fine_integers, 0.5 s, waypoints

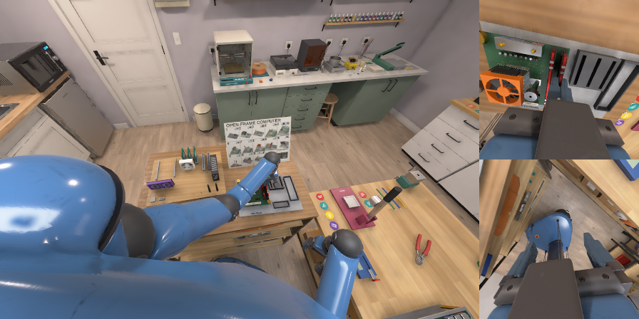R 300 -240 986, 0 0 -100, -26 -97 0, 94. L 582 42 924, 0 0 -100, 45 -89 0, 5. Base. Head 20 52. Camera 101 26 1734, 58 21 -79, 34 -94 0
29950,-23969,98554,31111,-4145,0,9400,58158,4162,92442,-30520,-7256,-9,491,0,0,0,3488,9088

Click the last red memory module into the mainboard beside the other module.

29962,-23955,98552,31110,-4145,-1,9400,58090,4103,91719,-30519,-7254,4,0,-11,-11,-3,3466,9089
